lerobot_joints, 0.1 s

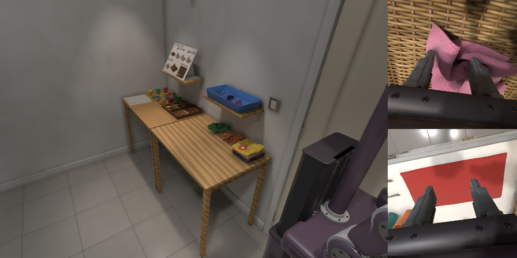R joints 9 14 -10 141 1 35 -10, 330 -231 316, 1 0 -100, 0 100 0, 58. L joints -1 38 29 91 0 19 1, 468 185 127, 6 0 -100, 0 100 0, 57. Torso joints 767. Base. Camera 92 -703 951, -72 48 -50, 54 84 2
{"right_j1.pos": 9.1, "right_j2.pos": 14.2, "right_j3.pos": -10.2, "right_j4.pos": 140.6, "right_j5.pos": 0.5, "right_j6.pos": 35.1, "right_j7.pos": -9.8, "right_grip.pos": 62, "left_j1.pos": -0.5, "left_j2.pos": 37.8, "left_j3.pos": 28.7, "left_j4.pos": 90.8, "left_j5.pos": -0.2, "left_j6.pos": 19.0, "left_j7.pos": 0.5, "left_grip.pos": 61, "t1.pos": 767.3, "forward.pos": 0.0, "left.pos": 0.0, "turn_left.pos": 0.0}

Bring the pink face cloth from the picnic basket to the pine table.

{"right_j1.pos": 9.2, "right_j2.pos": 14.2, "right_j3.pos": -10.2, "right_j4.pos": 140.6, "right_j5.pos": 0.5, "right_j6.pos": 35.1, "right_j7.pos": -9.8, "right_grip.pos": 62, "left_j1.pos": -0.5, "left_j2.pos": 39.4, "left_j3.pos": 29.3, "left_j4.pos": 90.0, "left_j5.pos": 0.3, "left_j6.pos": 17.5, "left_j7.pos": 0.1, "left_grip.pos": 61, "t1.pos": 767.4, "forward.pos": -0.1, "left.pos": 0.0, "turn_left.pos": 0.0}
